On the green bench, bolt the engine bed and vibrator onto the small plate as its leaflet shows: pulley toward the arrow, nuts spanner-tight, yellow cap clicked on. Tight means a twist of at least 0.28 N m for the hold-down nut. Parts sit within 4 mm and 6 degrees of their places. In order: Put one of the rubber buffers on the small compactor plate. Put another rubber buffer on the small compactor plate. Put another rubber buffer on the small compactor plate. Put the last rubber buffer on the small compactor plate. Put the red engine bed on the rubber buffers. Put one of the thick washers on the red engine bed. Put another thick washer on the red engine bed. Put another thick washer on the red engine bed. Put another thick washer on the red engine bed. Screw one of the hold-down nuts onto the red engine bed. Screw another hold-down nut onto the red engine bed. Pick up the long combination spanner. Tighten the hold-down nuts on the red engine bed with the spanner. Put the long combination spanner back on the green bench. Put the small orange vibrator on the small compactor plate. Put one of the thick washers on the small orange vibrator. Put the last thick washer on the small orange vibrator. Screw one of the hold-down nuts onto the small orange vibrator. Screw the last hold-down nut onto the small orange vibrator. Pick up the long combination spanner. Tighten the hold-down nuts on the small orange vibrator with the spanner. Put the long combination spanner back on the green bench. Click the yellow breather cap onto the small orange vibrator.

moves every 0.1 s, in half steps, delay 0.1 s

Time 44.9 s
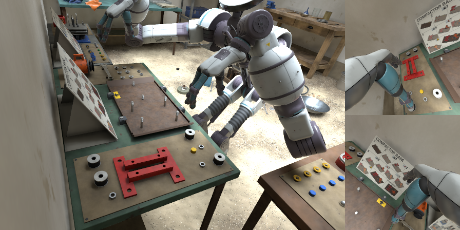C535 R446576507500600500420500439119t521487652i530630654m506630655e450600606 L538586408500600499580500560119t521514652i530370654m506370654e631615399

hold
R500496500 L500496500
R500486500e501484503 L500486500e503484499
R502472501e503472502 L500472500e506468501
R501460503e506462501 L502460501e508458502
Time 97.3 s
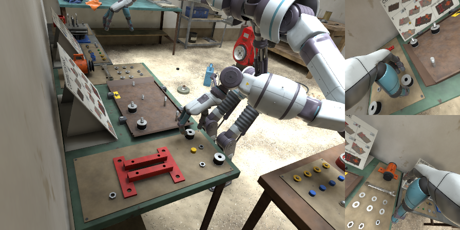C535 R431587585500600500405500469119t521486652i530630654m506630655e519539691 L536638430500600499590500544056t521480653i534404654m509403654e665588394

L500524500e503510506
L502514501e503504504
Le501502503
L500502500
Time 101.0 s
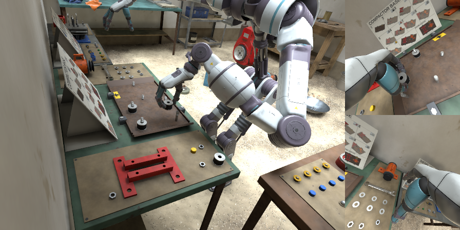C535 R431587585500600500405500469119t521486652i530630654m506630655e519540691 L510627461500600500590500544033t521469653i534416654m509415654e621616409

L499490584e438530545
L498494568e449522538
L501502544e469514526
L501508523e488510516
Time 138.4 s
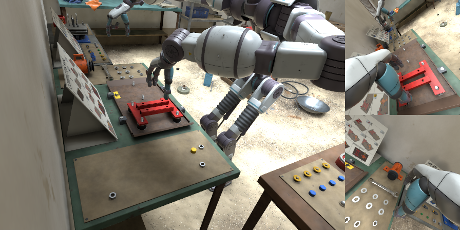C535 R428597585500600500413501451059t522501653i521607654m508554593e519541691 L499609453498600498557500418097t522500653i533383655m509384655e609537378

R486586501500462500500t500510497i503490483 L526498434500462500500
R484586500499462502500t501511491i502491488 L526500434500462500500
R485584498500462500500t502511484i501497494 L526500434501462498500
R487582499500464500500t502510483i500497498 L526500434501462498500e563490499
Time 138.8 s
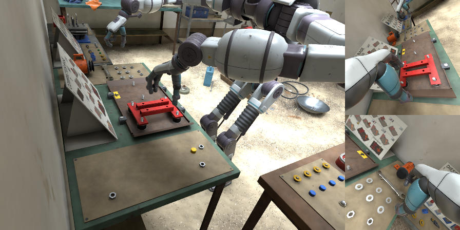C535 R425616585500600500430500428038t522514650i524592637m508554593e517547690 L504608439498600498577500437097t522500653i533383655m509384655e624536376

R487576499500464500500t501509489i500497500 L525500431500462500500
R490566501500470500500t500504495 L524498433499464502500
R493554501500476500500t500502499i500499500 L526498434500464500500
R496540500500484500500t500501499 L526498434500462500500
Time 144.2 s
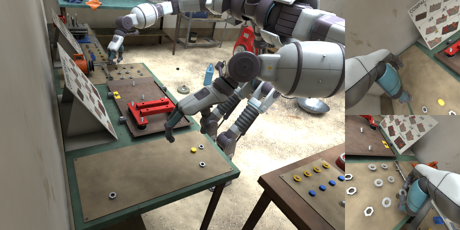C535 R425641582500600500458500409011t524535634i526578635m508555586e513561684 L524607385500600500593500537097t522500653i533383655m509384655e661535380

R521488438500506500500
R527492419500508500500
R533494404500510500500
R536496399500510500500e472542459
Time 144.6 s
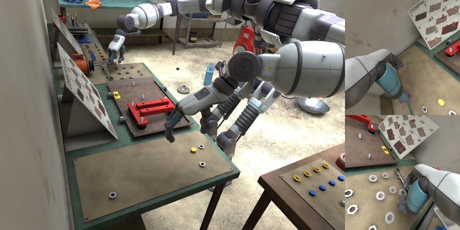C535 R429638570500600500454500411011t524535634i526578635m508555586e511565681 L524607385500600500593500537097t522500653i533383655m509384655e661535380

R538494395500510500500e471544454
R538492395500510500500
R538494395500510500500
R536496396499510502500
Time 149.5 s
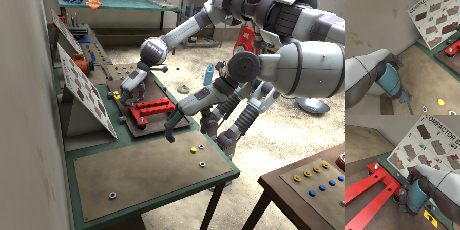C535 R468640466499600500426500432011t524535634i526578635m508555586e493612598 L524607385500600500593500537097t522500653i533383655m509384655e661535380

Rt500499500i500501500
hold
Rt500498500i500502500
R500502500t500498500
Rt500495500i499505500
Rt500491502i498511501m500500503
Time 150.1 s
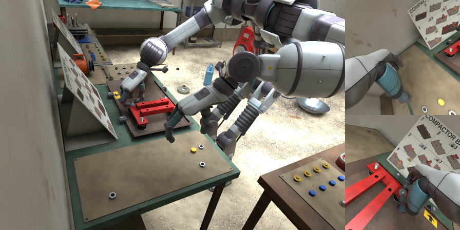C535 R468640467499600500426500432013t524533633i526579635m508555586e493612598 L524607385500600500593500537097t522500653i533383655m509384655e661535380

R500502500t500491501i498512500m500500505
Rt500494500i498510501m500500505
Ri500502500m500500504
Rt500503499i500498500
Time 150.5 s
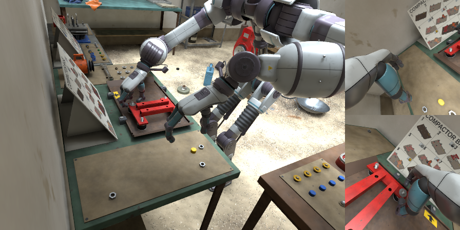C535 R468640467500600500426500432028t524524634i525591635m508555590e493612598 L524607385500600500593500537097t522500653i533383655m509384655e661535380

Rt500504500i500496500
Rt500504500m500500501
hold
R498496503
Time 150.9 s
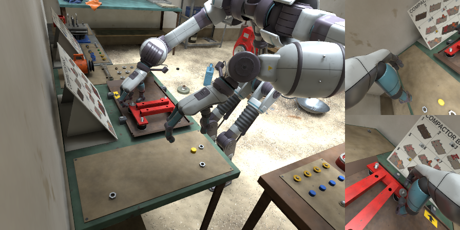C535 R468640467499600500426500432024t524527634i525589635m508555592e493612598 L524607385500600500593500537097t522500653i533383655m509384655e661535380

R495482513500502500500e491488511
R490472529500506500500t500502499
R484476557500516500500
R478486584501526498500t501500500
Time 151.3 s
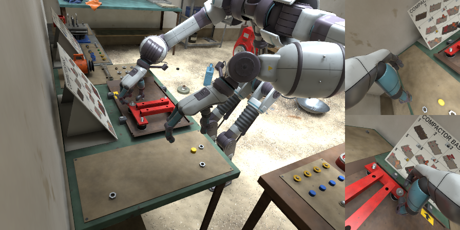C535 R467637470499600500425499434023t524528633i525588635m508554593e492610600 L524607385500600500593500537097t522500653i533383655m509384655e661535380

R472494599501530498500t500499500e509496574
R468498606500532500500e510492579
R469500609502534501500e515492580
R470498607502534501500e516492573
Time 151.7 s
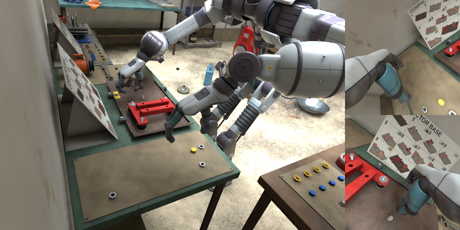C535 R462635490500600500413500451023t524528633i525588635m508554593e494609616 L524607385500600500593500537097t522500653i533383655m509384655e661535380

R471498605503534499500e517488572
R470500607503534499500e519486573
R467498608500534500500e520482571
R468502606500532500500e522482572
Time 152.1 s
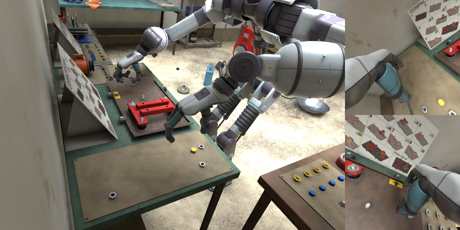C535 R455634513500600500403500475023t524528633i525588635m508554593e498607632 L524607385500600500593500537097t522500653i533383655m509384655e661535380

R468498606503532499500e520478566
R470498607503532499500e519474564
R471500601502532501500e521474560
R473502593502530501500e521476553
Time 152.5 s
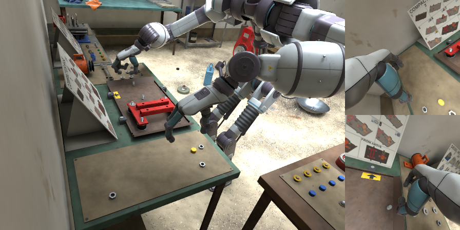C535 R449634533500600499400500496023t524528633i525588635m508554593e503602648 L524607385500600500593500537097t522500653i533383655m509384655e661535380

R476504579502526501500e518480542
R483512559503520499500
R489516535
R496518516500504500500
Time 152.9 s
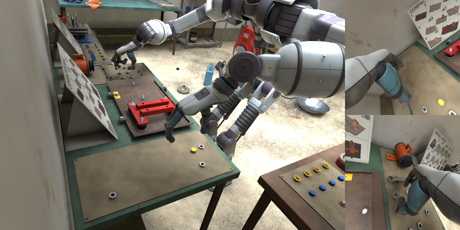C535 R444636554500600500402500518023t524528633i525588635m508554593e508598658 L524607385500600500593500537097t522500653i533383655m509384655e661535380

hold
R499504502
hold
hold
R498516487
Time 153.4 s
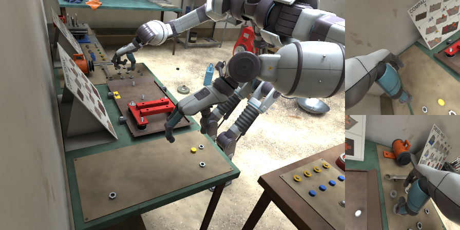C535 R443638556500600500402500520023t524528633i525588635m508554593e509598659 L524607385500600500593500537097t522500653i533383655m509384655e661535380

R495532476
R495542476
R497544485
R498534495
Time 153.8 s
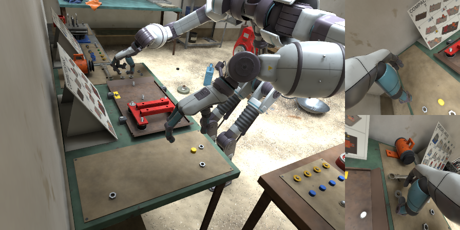C535 R442644552500600500402500520023t524528633i525588635m508554593e509602655 L524607385500600500593500537097t522500653i533383655m509384655e661535380

R500520500
hold
hold
R500500500
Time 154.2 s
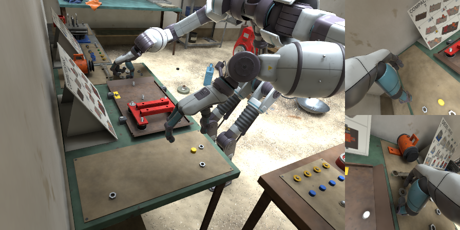C535 R442649551500600500402500520023t524528633i525588635m508554593e510604655 L524607385500600500593500537097t522500653i533383655m509384655e661535380

Rt500503500i500496500
Rt500505500i501495500
Ri501495500
Ri501495500
Rt500502500i500495500
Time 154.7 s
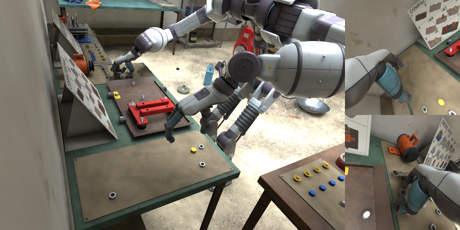C535 R442649551500600500402500520017t524532633i526584635m508554593e510604655 L524607385500600500593500537097t522500653i533383655m509384655e661535380

Ri500495500
Rt500502500i500495500
Rt500503500i500499500
Rt500504500
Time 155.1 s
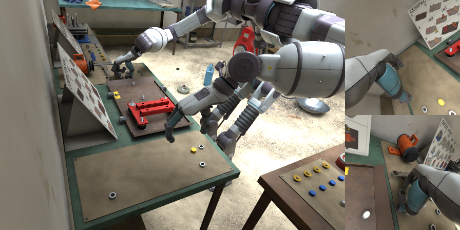C535 R442649551500600500402500520012t524534633i526579636m508554593e510604655 L524607385500600500593500537097t522500653i533383655m509384655e661535380

Rt500500499i500498499m500500499
Rt500500499i500497499m500500497
Rm500499496
Rm500500496
Rm500500496
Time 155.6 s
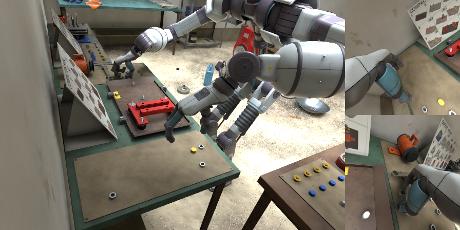C535 R442649551500600500402500520011t524535633i526578636m509554590e510604655 L524607385500600500593500537097t522500653i533383655m509384655e661535380

hold
Rm500500498
hold
R500498500
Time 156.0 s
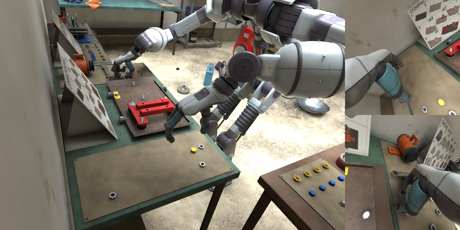C535 R442649551500600500402500520011t524535633i526578636m509554586e510604655 L524607385500600500593500537097t522500653i533383655m509384655e661535380

R500492500e494492499
R500486500e492492498
R501482498e492494498
R501482498e494494499
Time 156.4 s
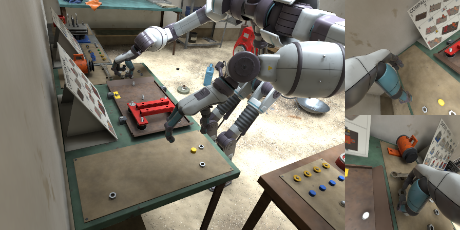C535 R442647551500600500402500520011t524535633i526578636m509554586e510603655 L524607385500600500593500537097t522500653i533383655m509384655e661535380

R500478500
R500476500
R500474500
R500468500
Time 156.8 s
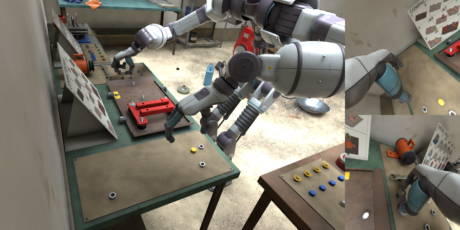C535 R442642551500600500402500520011t524535633i526578636m509554586e508601655 L524607385500600500593500537097t522500653i533383655m509384655e661535380

R500460496501502498500
R507458479501500498500
R518462453500496500500
R527474428500492500500e473518441
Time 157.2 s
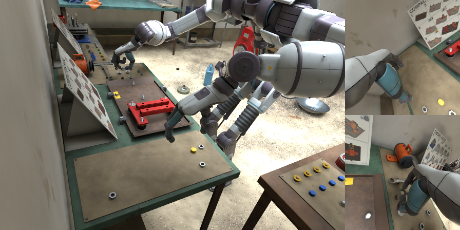C535 R443634548500600500402500520011t524535633i526578636m509554586e506601653 L524607385500600500593500537097t522500653i533383655m509384655e661535380

R531486412502490501500e472524427
R534494407502490501500e475530417
R536500403501490498500e479530415
R536502403499490497500e483526417
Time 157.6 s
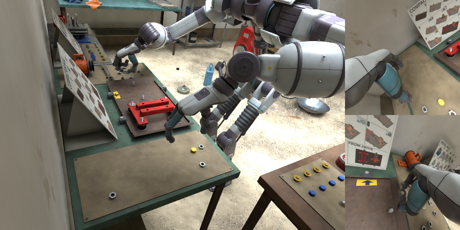C535 R450631529500600501401500513011t524535633i526578636m509554586e500606638 L524607385500600500593500537097t522500653i533383655m509384655e661535380

R535500405500490500500e485524416
R537500406499490502500e488522415
R537500406500490500500e490518416
R535500405498490499500e491514414
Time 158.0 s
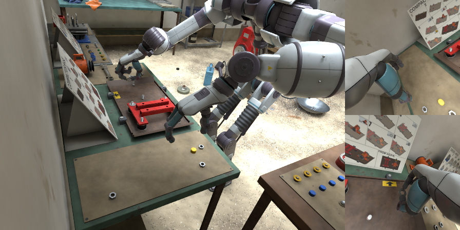C535 R458631509500600501400500505011t524535633i526578636m509554586e497611619 L524607385500600500593500537097t522500653i533383655m509384655e661535380

R536502403498490499500e494512414
R535502405500490500500e496510413
R535498405499490502500e500508415
R537500406497490501500e501506416
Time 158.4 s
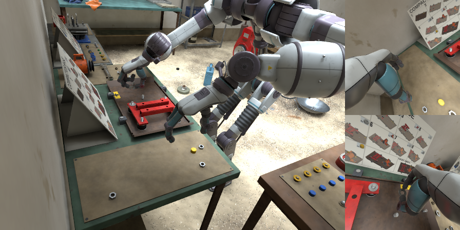C535 R465631488500600501400500498011t524535633i526578636m509554586e495614600 L524607385500600500593500537097t522500653i533383655m509384655e661535380

R537500406498490499500e503502417
R535498405500488500500e504498415
R535500405500488500500e508498417
R536502408497490501500e511496419
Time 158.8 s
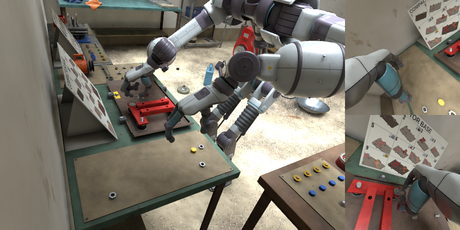C535 R473631467500600501401500490011t524535633i526578636m509554586e495614582 L524607385500600500593500537097t522500653i533383655m509384655e661535380

R534502411497492501500e513494425
R531502421499492502500e512494433
R526506434500492500500e513496445
R517512454498494499500e511500465
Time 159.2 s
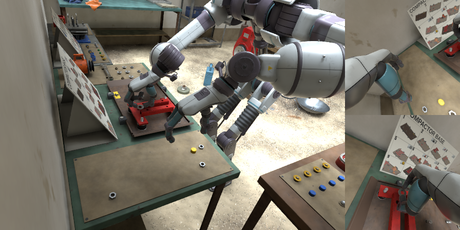C535 R480631449500600501401500483011t524535633i526578636m509554586e498613565 L524607385500600500593500537097t522500653i533383655m509384655e661535380

R509516475
R503514490
R501506498
hold
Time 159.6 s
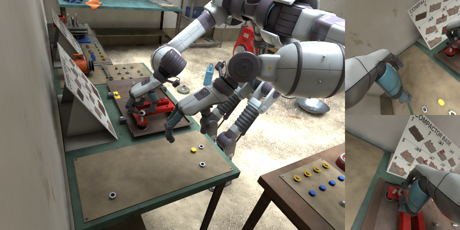C535 R482634444500600500402500482011t524535633i526578636m509554586e500613559 L524607385500600500593500537097t522500653i533383655m509384655e661535380

Rt501502500i501497499
hold
R500496500
R500488500
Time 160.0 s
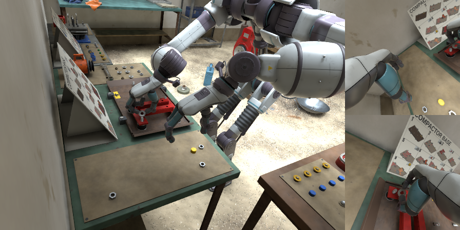C535 R482634444500600500402500482011t525535634i527578636m509554586e500613560 L524607385500600500593500537097t522500653i533383655m509384655e661535380

R500482500
R500482500
R502482508500498500500
R505480524
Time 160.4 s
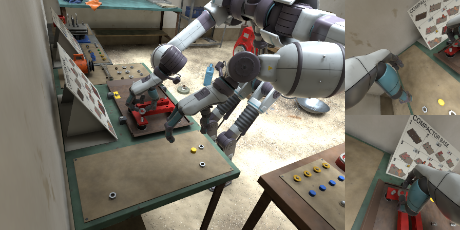C535 R482630444500600500402500481011t525535634i527577636m509554586e499612559 L524607385500600500593500537097t522500653i533383655m509384655e661535380

R510484547502494501500
R517490572502490501500e487506568
R521496592500488500500e486510591
R524498603501488498500e489512604
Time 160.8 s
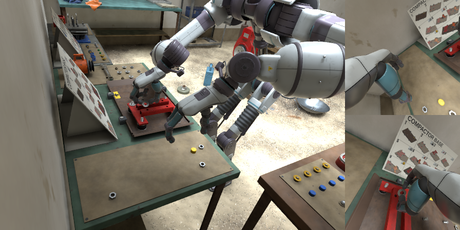C535 R485627456499600500403499476011t525535634i527577636m509554586e497613568 L524607385500600500593500537097t522500653i533383655m509384655e661535380

R527502607501486498500e495512610
R527500607501486498500e499506612
R526502609501486498500e501502616
R526502609501486498500e505496618
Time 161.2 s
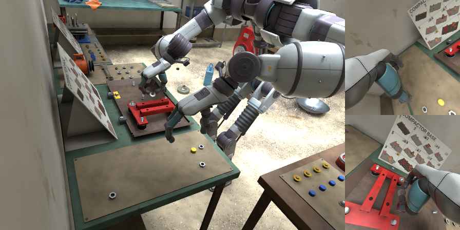C535 R491628479499600500406499466011t525535634i527577636m509554586e496615591 L524607385500600500593500537097t522500653i533383655m509384655e661535380

R525516602503486499500e512492617
R522536588503486499500e520492615
R515554563501490498500e524496596
R508562534501494498500
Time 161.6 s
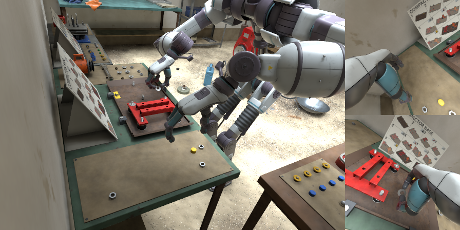C535 R496633499499600500410499457011t525535634i527577636m509554586e499614617 L524607385500600500593500537097t522500653i533383655m509384655e661535380

R502554513501496498500
R501540503
R500524500
R500512500
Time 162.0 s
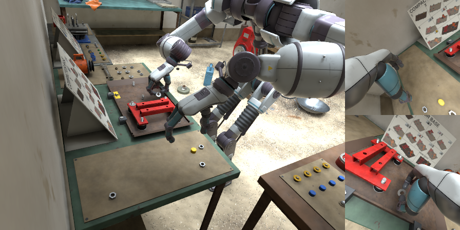C535 R496643502500600501411500455011t525535634i527577636m509554586e503615626 L524607385500600500593500537097t522500653i533383655m509384655e661535380

hold
hold
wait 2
R500504500
R500508500
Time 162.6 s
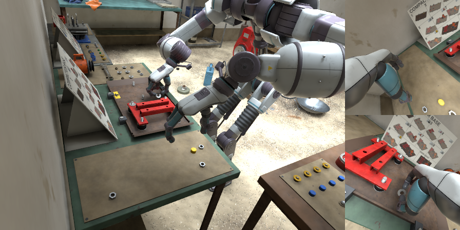C535 R496644502500600500411500455011t525535634i527577636m509554586e504616626 L524607385500600500593500537097t522500653i533383655m509384655e661535380

R500508500
R500508500
R500508500
R500508500
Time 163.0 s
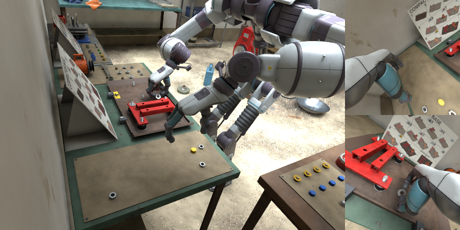C535 R496646502500600500411500455011t525535634i527577636m509554586e505616627 L524607385500600500593500537097t522500653i533383655m509384655e661535380

R500508500
R500508500
R500508500
R500508500
